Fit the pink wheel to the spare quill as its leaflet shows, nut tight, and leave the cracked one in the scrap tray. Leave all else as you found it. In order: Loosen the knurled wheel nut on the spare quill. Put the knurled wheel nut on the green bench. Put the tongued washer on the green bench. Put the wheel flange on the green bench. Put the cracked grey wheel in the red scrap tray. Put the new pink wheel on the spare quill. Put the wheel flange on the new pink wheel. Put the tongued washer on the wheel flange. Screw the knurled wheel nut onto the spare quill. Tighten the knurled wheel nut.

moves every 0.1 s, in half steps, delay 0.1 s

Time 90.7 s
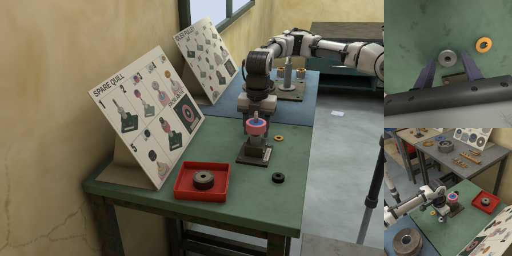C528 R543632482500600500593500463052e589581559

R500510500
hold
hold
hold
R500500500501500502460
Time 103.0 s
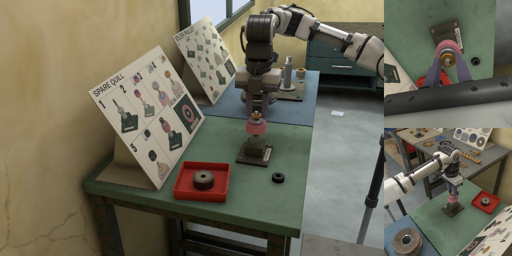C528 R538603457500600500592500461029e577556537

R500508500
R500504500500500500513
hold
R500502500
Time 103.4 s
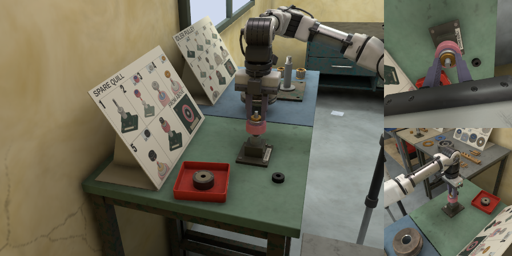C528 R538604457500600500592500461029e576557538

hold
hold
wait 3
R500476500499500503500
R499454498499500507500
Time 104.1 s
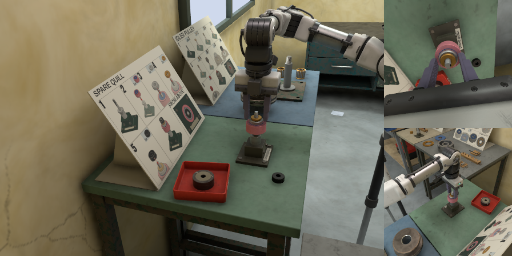C528 R538604457500600500592500461042e577557538

R499442489495500516500e515468503
R502448472490500525506
R511470438488498524500
R524496407488498520513e482490464
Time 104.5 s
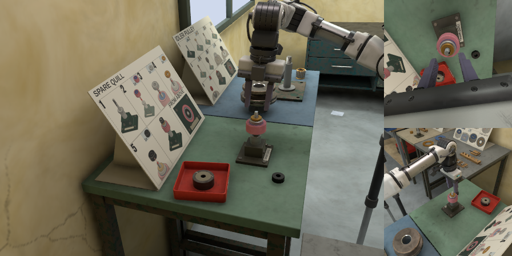C528 R538593453486599495591511460043e578551537

R529520393486498516500e475496455
R529536398485498514500e473506455
R525562418488496508500e470520455
R520584438496496502500e470528459
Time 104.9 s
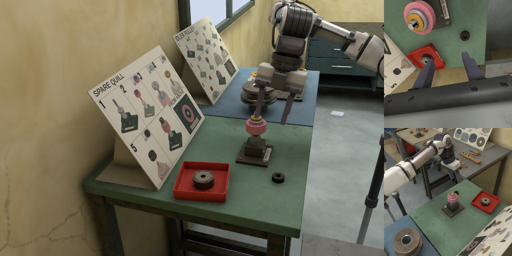C528 R544597432475596486590517461055e573552527

R513596464504498494500e471538465
R509594487508500485500e476538470
R507582501514500475500
R507570505519500470500
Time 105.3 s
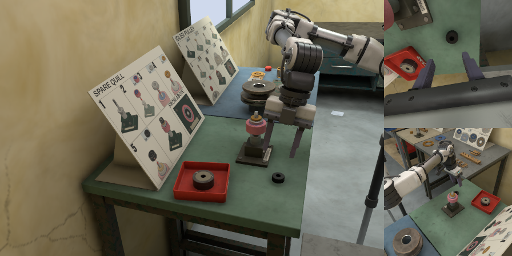C528 R547617426482598489592512462055e567560520

R507554505516500474500
R506540504512500480500
R504522503
hold
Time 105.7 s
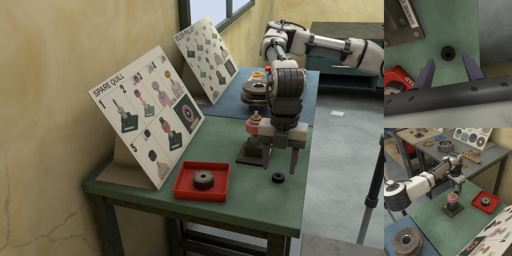C528 R548627426500600499593500463055e564565515

hold
hold
R500512500502500499494
R500526500502500499493
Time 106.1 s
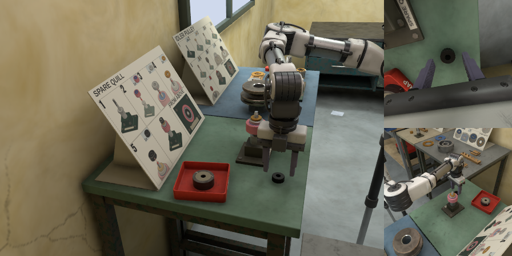C528 R548628427500600500593500463055e564566515

R499528498
R500520500
R500510500
hold
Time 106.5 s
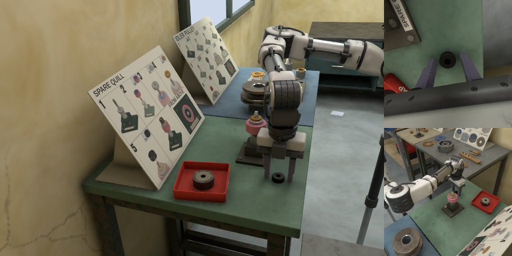C528 R548633426500600500593500463048e564568515

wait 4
R500500500500500500460
R500500500500500500460
R500500500500500500460
hold
R500500500500500500464
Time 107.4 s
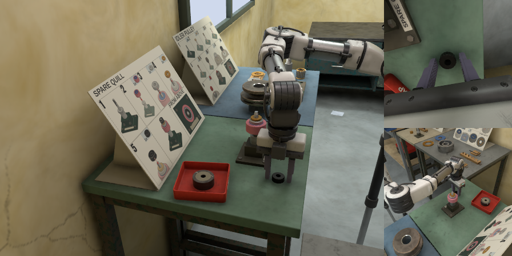C528 R548633426500600500593500463031e564568515

hold
hold
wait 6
R500474500e504480504
R500444500e507464501
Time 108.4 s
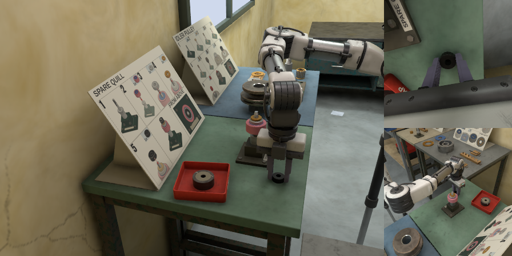C528 R548631426500600500593500463030e564567515

R500412500e510456502
R500396500e511454499
R498388505e514448502
R496388513e519446506
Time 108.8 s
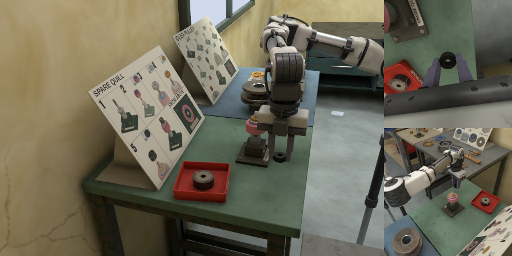C528 R548611427500600500593500463030e566557515

R489398535
R481414559
R471444584
R467470598e532496571
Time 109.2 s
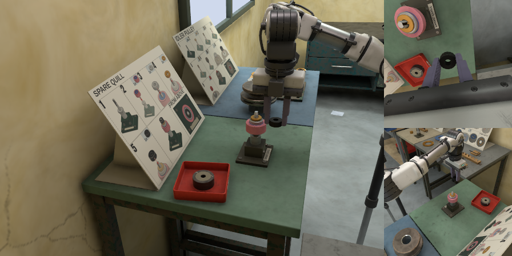C528 R544593438500600500593500463030e571551522

R468490597e532502571
R473500588e529508562
R481514559e517514543
R490524530e507514523
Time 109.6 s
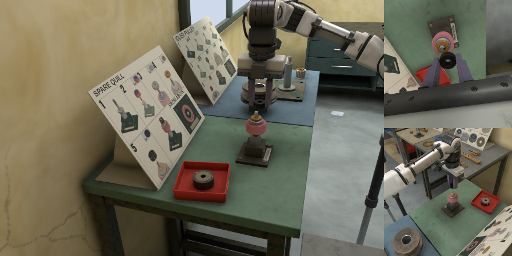C528 R538593456500600500593500463030e577552535

R496526509
R499522503
R500518500
R500514500
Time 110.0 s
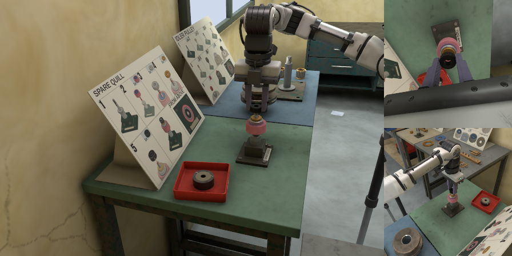C528 R538598457500600500593500463030e577555537

R500510500
R500504500
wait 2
R500502500
R500506500
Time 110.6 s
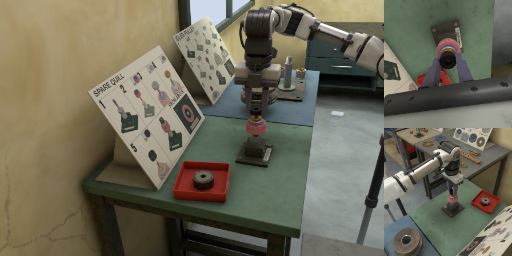C528 R538599457500600500593500463030e576555537

R500506500
R500506500500506500500
R498502501500540500500e507484501
R498502501500578500500
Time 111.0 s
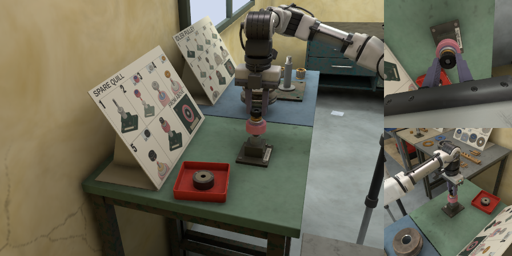C528 R538600457500600500591500459030e577555537

R498502501500598500500
R498502501500602500500e512474501
R498502501501600502500e505490502
R498502501501600502500
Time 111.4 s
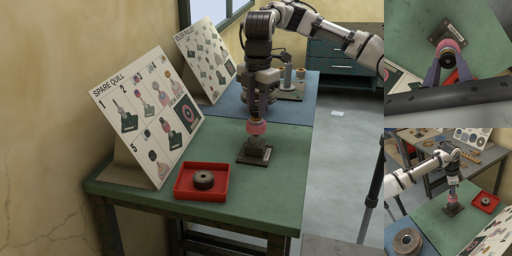C528 R538600457500600500545500411030e578550537

R498502501500602500500e503496501
R498502501500602500500e499506503
R498502501501600502500
R498502501501600502500e499504503
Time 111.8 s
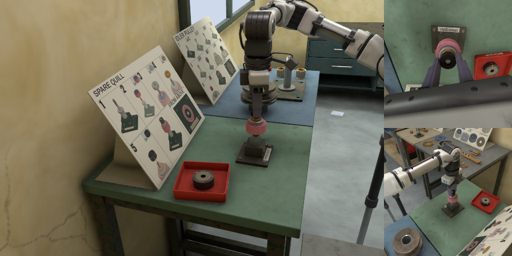C528 R538600457500600500483500402030e578550537

R498502501501602502500
R498502501500602500500
R500502500500600500500e499506503
R500502500501600502500
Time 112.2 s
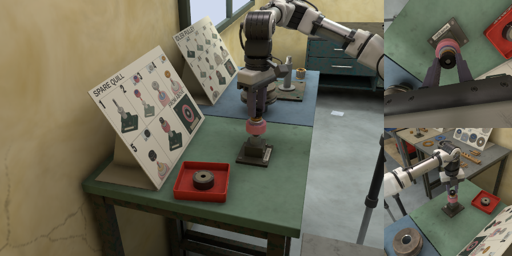C528 R538600457500600500416500445030e579550537

R500502500501602502500
R498504501500596500510
R499502503500560500509
hold
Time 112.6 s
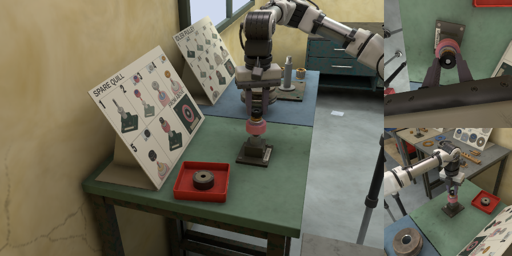C528 R538600457501600500401501510030e580547536

R498502501501504502500
R500502500
hold
R502500499500496500500
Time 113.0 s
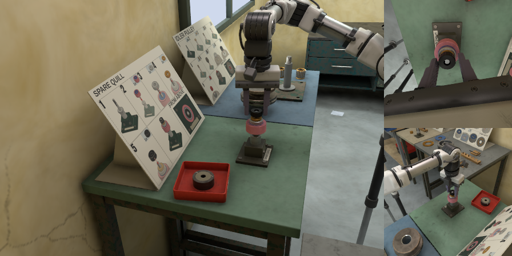C528 R538600457500600500401500515039e580547537

R500500500500484500500
R500500500500470500500
R500498500500462500500
R499500498500462500500
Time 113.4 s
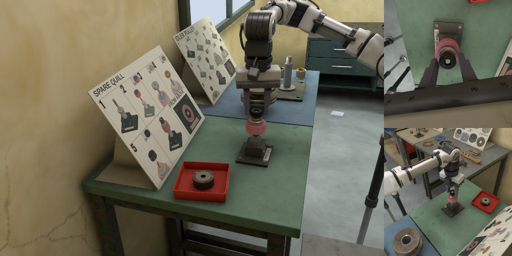C528 R538600457500600500400500500039e579549537

R500500500500462500500
R500500500500462500500e496510500
R500500500500462500500
R500500500500462500500
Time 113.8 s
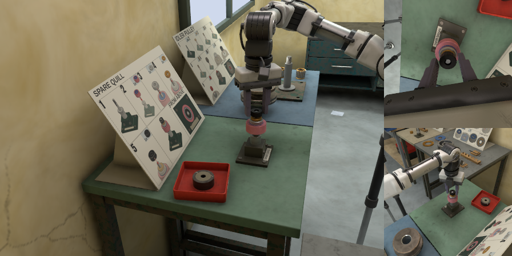C528 R538600457500600500404500473039e578552537

R500500500500462500500
R500500500500462500500
R500500500500462500500e497506499
R500500500500458500500
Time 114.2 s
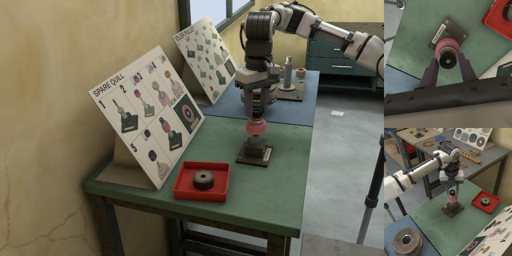C528 R538600457500600500413500450039e577554537

R500498500502432499500
R499500498502404499500e489524496
R499500498500388500500
R502500499500386500500e490528498
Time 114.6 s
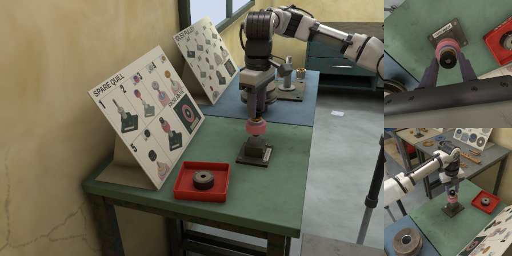C528 R538600457500600500455500411039e575559537

R500500500500386500500e500500500
R500500500502384499500e502492499
R500498500502384499500e499500498
R500500500500384500500e502494499
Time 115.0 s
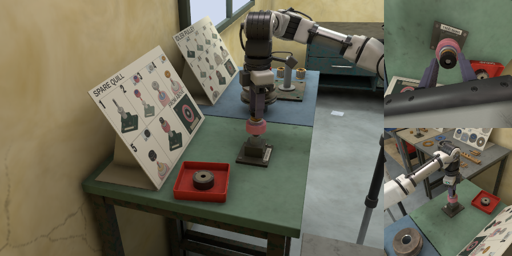C528 R538600457500600500536500407039e575560537

R500500500500386500500
R501500502500386500500e497508499
R500502500500384500500e500498500
R500500500500384500500e500498500
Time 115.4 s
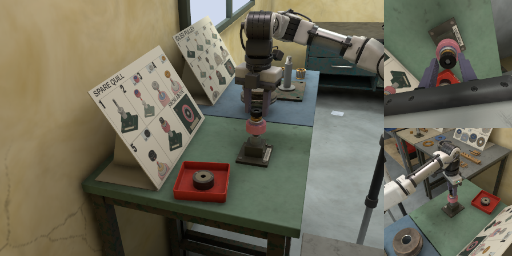C528 R538600457500600500593500463039e575560537

R500500500500386500500e497506499
R500500500502386499500e502494499
R500500500500384500500e499500498
R500500500500384500500e502494499
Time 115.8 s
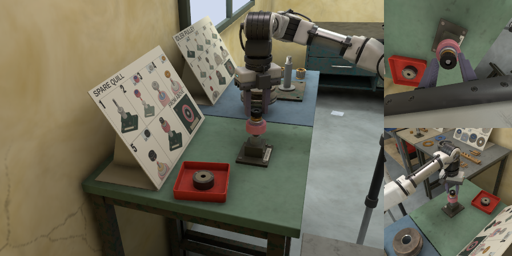C528 R538600457500600500590500544039e575560537

R500500500500386500500e503494501
R500500500500386500500e497506499
R500500500500384500500e500500500
R500500500500384500500e502494499
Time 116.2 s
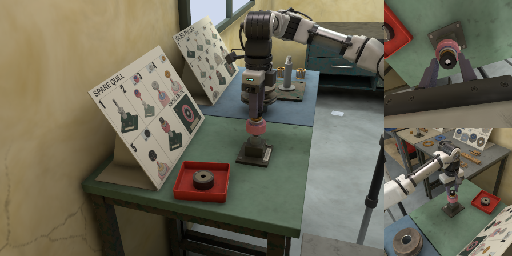C528 R538600457500600500529500596039e575560537

R500500500500386500500
R500500500500386500500e492522497
R500502500500384500500
R500498500500392500500e492524497
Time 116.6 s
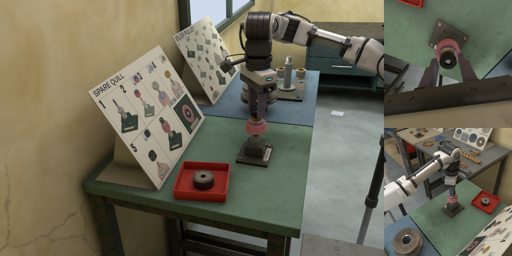C528 R538600457500600500449500586039e574563537

R500500500500430500500
hold
hold
R500500500500500500461
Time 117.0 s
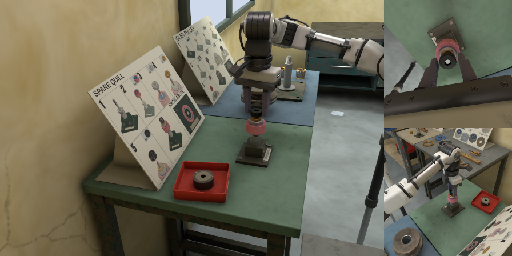C528 R538600457500600500418500558039e573565536

hold
hold
hold
hold
hold
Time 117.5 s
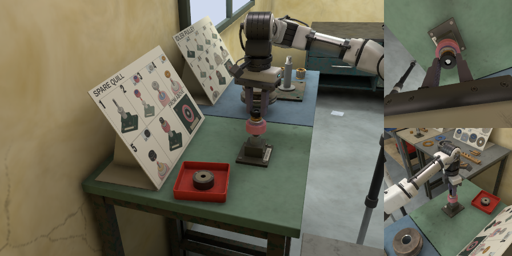C528 R538600457500600500418500558030e573566536

R500500500500508500500e505484502
R500500500500546500500e516452505
R500500500500584500500e519446506
R500500500500580500500
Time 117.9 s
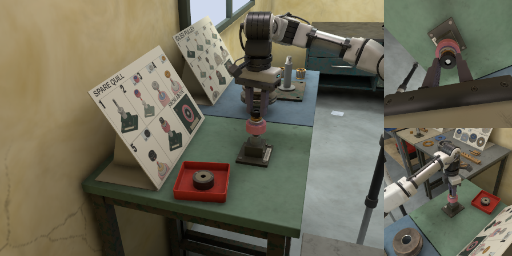C528 R538600457500600500432500574030e576558537

R500500500500556500500
R500500500500542500500
R500500500500538500500e504486500
R500500500500538500500
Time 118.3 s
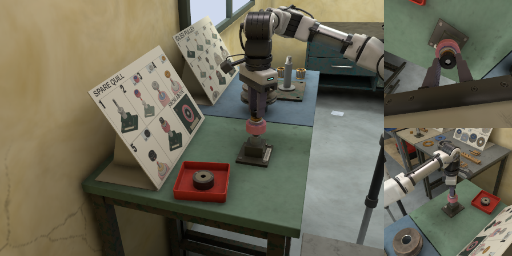C528 R538600457500600500468500595030e576556537

R500500500500542500500
R500500500500568500500
R500500500500596500500
R500500500500612500500
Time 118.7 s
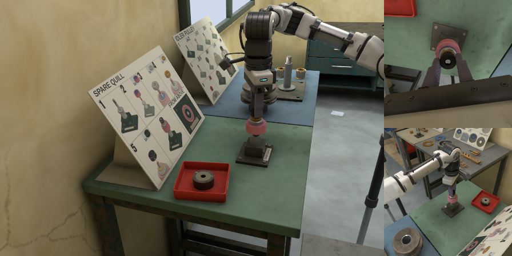C528 R538600457500600500509500600030e577553537

R498500501500616500500
R498500501500616500500
R498500501500614500500e502496499
R500500500500614500500
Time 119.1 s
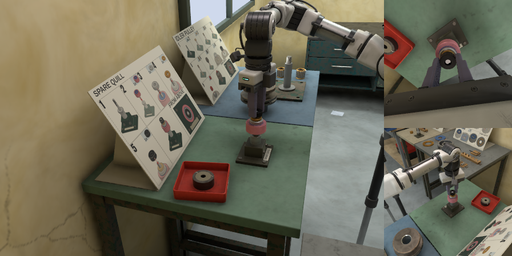C528 R538600457500600500579500561030e579550537

R500500500500616500500e500502500
R500500500500616500500e500502500
R498500501500616500500
R498500501500616500500e498502501
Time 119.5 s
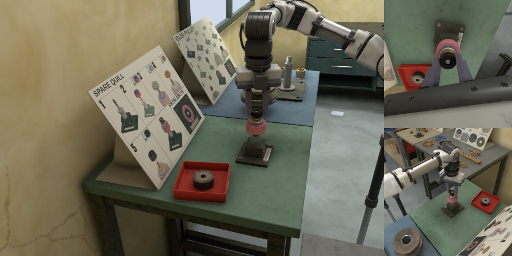C528 R538600457500600500598500483030e579550537

R498500501500616500500
R498500501500614500500e496508500
R498500501500614500500
R498500501500616500500e500502500
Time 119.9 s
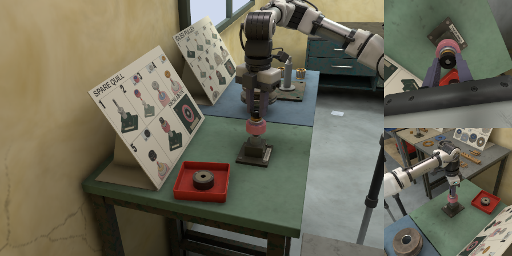C528 R538600457500600500554500416030e579550537

R498500501500616500500e500500500
R498500501500616500500
R498500501500616500500e500502500
R498500501501616502500
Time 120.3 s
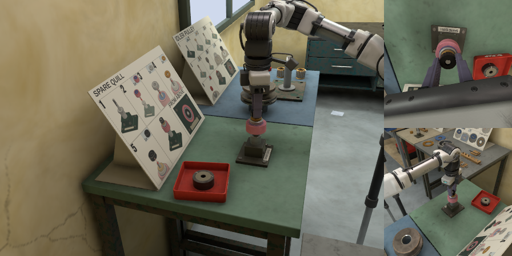C528 R538600457500600500484500401030e579550537

R498500501500616500500e498506501
R498500501500616500500
R498500501500614500500e502492499
R498500501501614502500e500500500
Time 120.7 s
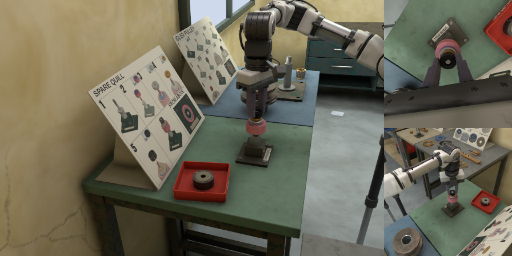C528 R538600457500600500411500454030e579549537

R498500501501608502500
R498500501500570500500
R498500501500528500500
hold
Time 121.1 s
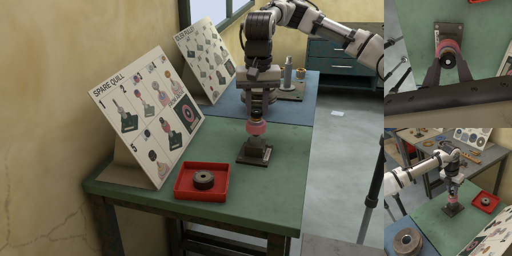C528 R538600457500600500401500514030e579549537

hold
R500500500500500500500
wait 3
R500500500500500500510
R500500500500500500509
hold
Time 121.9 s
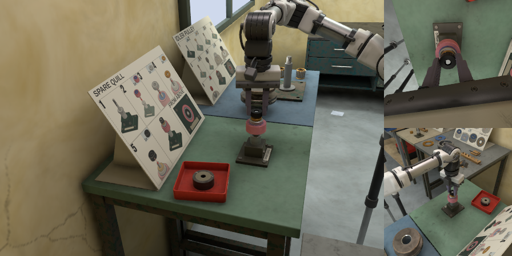C528 R538600457500600500401500515033e579548537

hold
R500500500500496500500
R500500500500462500500
R500500500500418500500
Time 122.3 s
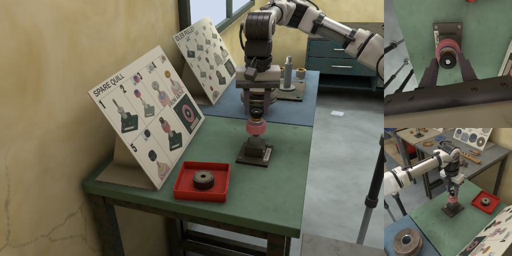C528 R538600457500600500401500512039e579550537

R498500501500392500500e487532502
R500500500500386500500
R500500500500384500500
R500500500500384500500e488530499
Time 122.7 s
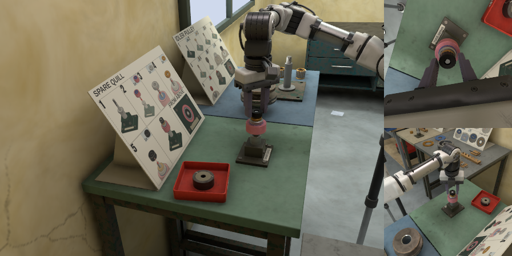C528 R538600457500600500420500440039e576557537

R500502500500384500500
R502500499501384502500e495514498
R500500500501386502500e502494499
R500500500502386499500
